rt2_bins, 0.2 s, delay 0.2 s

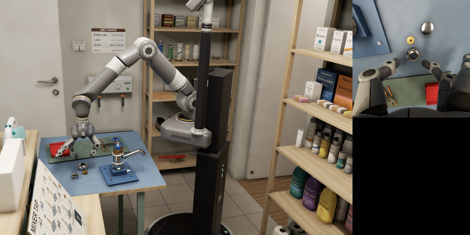R 447 431 83, 1 1 -100, 80 60 1, 55, tips 0 -41 176, 30 124 157, 0 37 178, -30 120 161. Base. Camera -563 1661 834, 37 -87 -33, -91 -40 5

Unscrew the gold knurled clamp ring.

0 112 125 164 127 128 55 161 128 126 128 128 129 127 128 131 128 128 129 128 128 128 128
